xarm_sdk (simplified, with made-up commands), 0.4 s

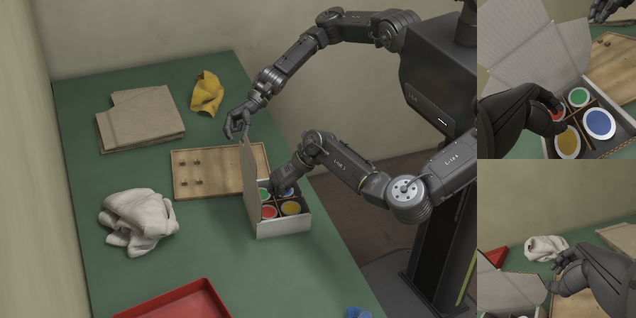R 514 -321 178, 40 71 -59, 84 -53 -7, 18, tips 12 24 105, 20 55 105, 5 55 106, -8 34 56, -18 33 50. L 471 -137 111, -10 -12 -99, -97 21 8, 18, tips 13 -25 104, 20 -54 106, 5 -57 106, -8 -34 56, -17 -33 50. Base. Camera 1160 945 1371, -34 -66 -67, -89 46 0
right.set_servo_cartesian([514.0, -321.5, 178.2, -173.3, -53.9, 52.2])
right.set_gripper_position(193)
right.move_thumb(12.1, 23.8, 104.7)
right.move_index(19.6, 54.6, 105.4)
right.move_middle(5.4, 54.9, 105.6)
right.move_ring(-8.3, 33.6, 55.6)
right.move_little(-17.9, 32.9, 50.0)
left.set_servo_cartesian([471.1, -136.6, 110.7, 175.4, -7.8, -101.4])
left.set_gripper_position(191)
left.move_thumb(12.6, -25.0, 104.4)
left.move_index(20.3, -54.4, 105.7)
left.move_middle(5.5, -57.1, 106.4)
left.move_ring(-8.0, -33.6, 55.6)
left.move_little(-17.5, -32.7, 49.8)
base.move(0.0, 0.0, 0.0)

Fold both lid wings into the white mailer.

right.set_servo_cartesian([514.2, -321.4, 177.8, -173.3, -53.9, 52.2])
right.set_gripper_position(199)
right.move_thumb(12.1, 23.6, 104.8)
right.move_index(19.6, 54.5, 105.4)
right.move_middle(5.4, 55.4, 105.6)
right.move_ring(-8.3, 34.0, 55.0)
right.move_little(-17.4, 33.1, 49.1)
left.set_servo_cartesian([501.1, -72.6, 148.9, 176.9, -25.5, -94.3])
left.set_gripper_position(193)
left.move_thumb(12.2, -23.8, 104.4)
left.move_index(19.9, -54.3, 106.3)
left.move_middle(5.5, -54.8, 105.3)
left.move_ring(-8.0, -33.6, 55.2)
left.move_little(-17.3, -32.7, 49.9)
